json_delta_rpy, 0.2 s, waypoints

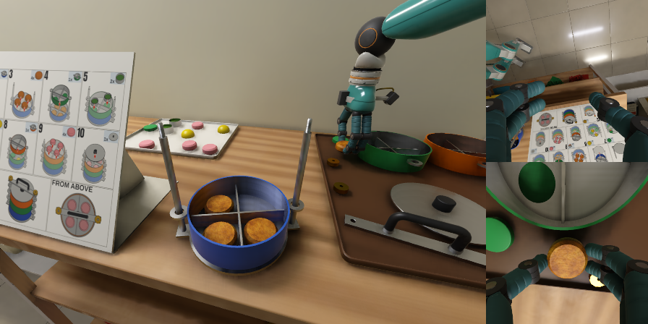R 457 -518 44, -1 -1 -100, -85 53 0, 41, tips 0 -30 145, 12 29 147, -12 28 147. L 421 361 350, 0 0 -100, 85 52 0, 51, tips 0 35 146, 12 -34 147, -12 -34 146. Base. Head -30 30. Camera 186 -45 261, 75 -43 -50, -50 -87 0

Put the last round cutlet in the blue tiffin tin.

{"right": {"position": {"x": -2.8, "y": 17.7, "z": 35.9}, "rotation": {"roll": 0.2, "pitch": 0.2, "yaw": 3.7}, "grip": 0.21, "thumb": {"thumb_x": 0.0, "thumb_y": 7.8, "thumb_z": -1.8}, "index": {"index_x": 0.0, "index_y": -6.4, "index_z": -1.1}, "middle": {"middle_x": 0.0, "middle_y": -5.3, "middle_z": -0.9}}, "left": {"position": {"x": 0.0, "y": 0.2, "z": -0.2}, "rotation": {"roll": 0.0, "pitch": 0.1, "yaw": -0.1}, "thumb": {"thumb_x": 0.0, "thumb_y": 0.2, "thumb_z": 0.0}, "index": {"index_x": 0.0, "index_y": -0.4, "index_z": 0.0}, "middle": {"middle_x": 0.0, "middle_y": -0.4, "middle_z": 0.0}}, "head": {"pan": 0.1, "tilt": 0.0}}
